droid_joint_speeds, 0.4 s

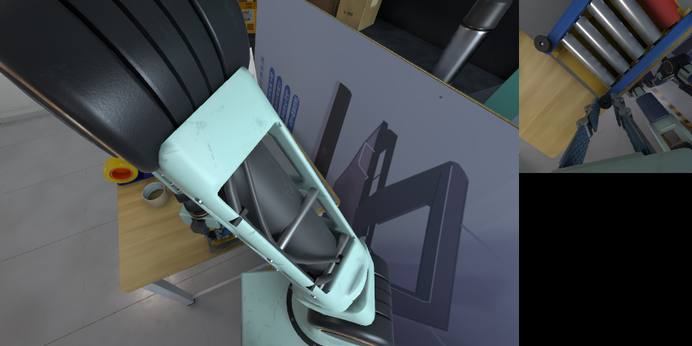R joints -70 30 -22 134 33 21 30, 250 263 82, 1 1 -100, -19 -98 -1, 26. Torso joints 326. Camera -7 132 733, 59 -3 -80, -6 -100 0

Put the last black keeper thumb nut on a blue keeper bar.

[-0.46, 0.15, -0.52, -0.02, 0.57, 0.20, 1.73, 0.84, 0.000]
